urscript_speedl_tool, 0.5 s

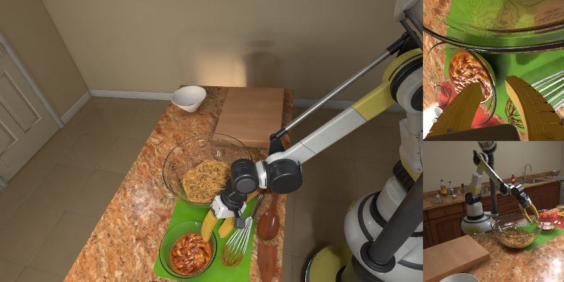R -92 787 385, -42 89 -18, 82 46 34, 40. Camera 858, -9 69 72, 99 12 0

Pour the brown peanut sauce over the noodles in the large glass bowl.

speedl(in_tool([-0.002, -0.001, 0.039, 0.01, 0.00, 0.00]), a=5)
rq_move(164)
